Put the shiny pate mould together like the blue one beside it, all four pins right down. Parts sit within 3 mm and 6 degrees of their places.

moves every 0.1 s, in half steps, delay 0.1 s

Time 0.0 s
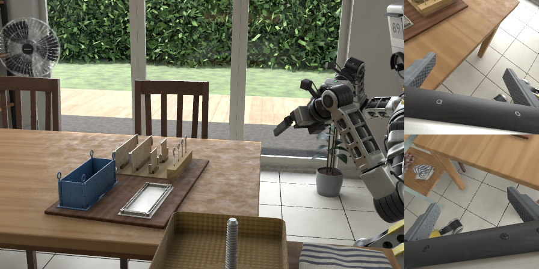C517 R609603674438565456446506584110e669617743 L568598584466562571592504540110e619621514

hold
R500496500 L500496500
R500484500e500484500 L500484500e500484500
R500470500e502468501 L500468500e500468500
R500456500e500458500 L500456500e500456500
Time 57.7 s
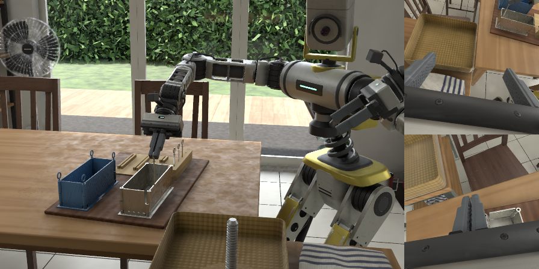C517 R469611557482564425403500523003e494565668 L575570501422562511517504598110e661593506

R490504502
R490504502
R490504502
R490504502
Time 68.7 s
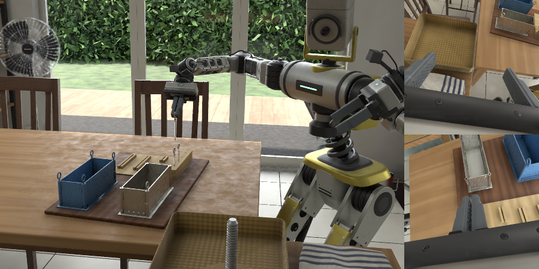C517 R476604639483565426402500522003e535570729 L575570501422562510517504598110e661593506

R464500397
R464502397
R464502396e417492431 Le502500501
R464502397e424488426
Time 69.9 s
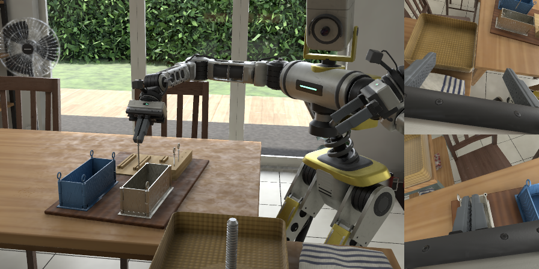C517 R454606572483564425403500522003e495569676 L575570501422562510517504598110e661593506

R479516446
R485518471
R492518488
R497512497
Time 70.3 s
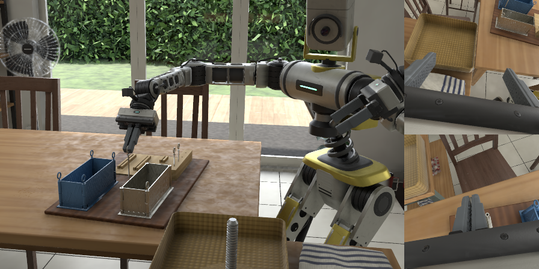C517 R450609562482564425403500523003e494571667 L575570501422562510517504598110e661593506

hold
R499502502
hold
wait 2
R497502501498500499500
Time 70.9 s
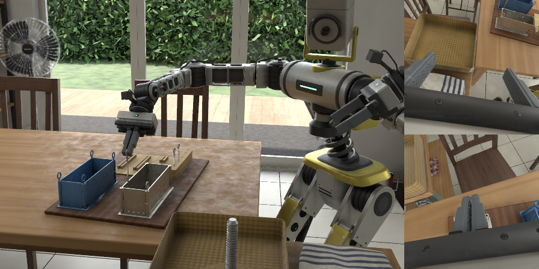C517 R450611562482564425403499523003e494572667 L575570501422562511517504598110e661593506

R493502501
R490504502
R490502502
R490504502
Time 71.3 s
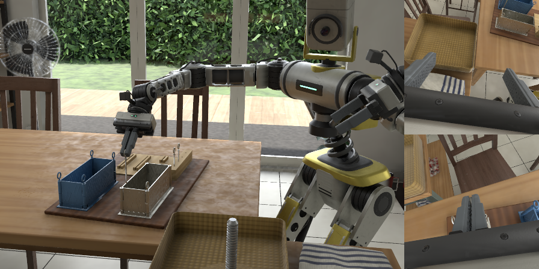C517 R448611562482563424403500523003e494573666 L575570501422562511517504598110e661593506

R490504502
R490504502
R490504502
R493506501
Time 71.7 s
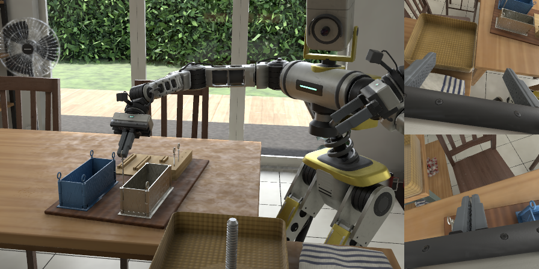C517 R446612563482563424403500523003e494574666 L575570501422562511517504598110e661593506

R493508501
R495508502
R497510501
R498510499
